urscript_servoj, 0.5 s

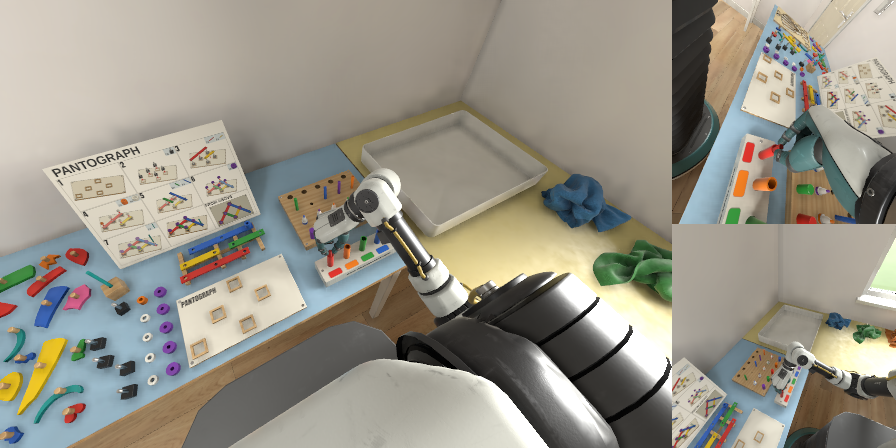R joints 2 23 124 61 -97 -48, 361 -192 110, 0 4 -100, 26 96 4, 0, tips 15 37 124, 16 58 126, 7 44 66, -10 42 59, -22 41 54. Torso joints 361. Base. Head -29 54. Camera 68 -40 702, 50 -28 -82, -48 -88 1
servoj([0.0347, 0.4098, 2.1585, 1.0691, -1.7009, -0.8395])
rq_move(255)
set_thumb([0.015, 0.037, 0.124])
set_index([0.016, 0.058, 0.126])
set_middle([0.007, 0.044, 0.066])
set_ring([-0.010, 0.042, 0.059])
set_little([-0.022, 0.041, 0.054])
set_torso([0.361])
set_base([0.000, 0.000, 0.0000])
set_head([-0.5028, 0.9339])

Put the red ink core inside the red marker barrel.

servoj([0.0391, 0.4347, 2.1623, 1.0813, -1.6803, -0.8085])
rq_move(237)
set_thumb([0.015, 0.030, 0.124])
set_index([0.015, 0.064, 0.126])
set_middle([0.007, 0.044, 0.068])
set_ring([-0.010, 0.042, 0.061])
set_little([-0.022, 0.041, 0.056])
set_base([0.000, 0.000, -0.0001])
set_head([-0.5031, 0.9322])
